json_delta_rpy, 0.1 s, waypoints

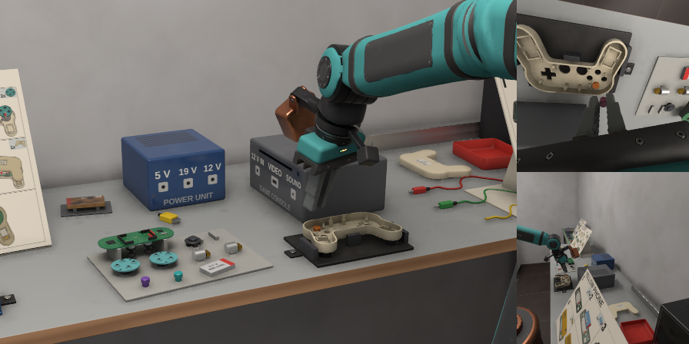R 521 6 78, 26 11 -96, -39 92 0, 12. Camera -591 572 542, 87 -37 -32, -39 -92 1

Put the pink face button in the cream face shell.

{"arm": {"position": {"x": -11.3, "y": -19.3, "z": -17.1}, "rotation": {"roll": -0.1, "pitch": 0.0, "yaw": -11.4}, "grip": 0.09}}
